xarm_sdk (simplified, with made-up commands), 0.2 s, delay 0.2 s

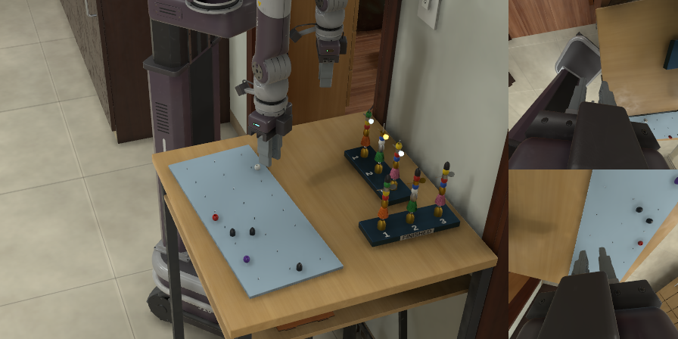R 289 -359 922, 0 0 -100, -17 -99 0, 23. L 257 23 908, -1 0 -100, 48 -88 -1, 26. Camera 889 -1619 1937, -36 71 -60, 89 46 1
right.set_servo_cartesian([288.5, -359.5, 922.1, -179.8, -0.1, -9.7])
right.set_gripper_position(206)
left.set_servo_cartesian([256.5, 22.9, 907.8, -179.5, 0.3, 28.4])
left.set_gripper_position(239)

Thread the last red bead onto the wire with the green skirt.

right.set_servo_cartesian([242.3, -444.6, 894.2, -180.2, -0.2, -15.3])
left.set_servo_cartesian([256.2, 23.1, 907.4, -179.5, 0.3, 28.6])
